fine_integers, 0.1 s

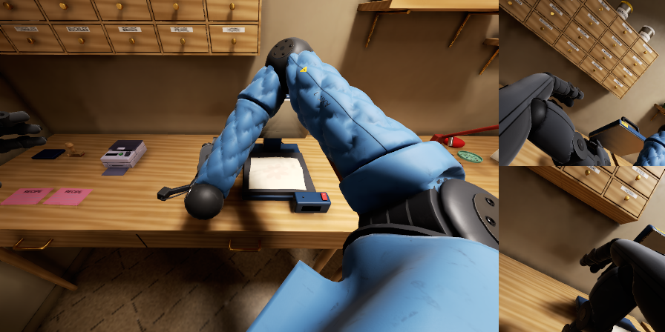R 540 -267 158, 56 -36 -75, 48 -60 64, 96, tips 17 -13 122, 29 105 124, 6 107 124, -18 107 121. L 521 36 365, -34 -93 -15, -91 37 -18, 96, tips 17 13 122, 29 -106 124, 6 -107 125, -18 -107 121. Camera 162 -60 498, 54 -54 -65, -70 -71 0
53994,-26722,15764,23280,9178,5516,9600,1687,-1288,12155,2892,10466,12396,560,10652,12443,-1801,10720,12101,52112,3602,36515,9082,-15956,10165,9600,1684,1262,12196,2905,-10594,12350,560,-10686,12460,-1800,-10704,12098

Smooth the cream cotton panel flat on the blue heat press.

55466,-23584,16825,22583,8434,6142,9600,1695,-1268,12148,2866,10619,12375,560,10669,12441,-1765,10670,12104,52117,3636,36625,9074,-15974,10182,9600,1683,1261,12197,2905,-10594,12350,560,-10685,12460,-1800,-10705,12098
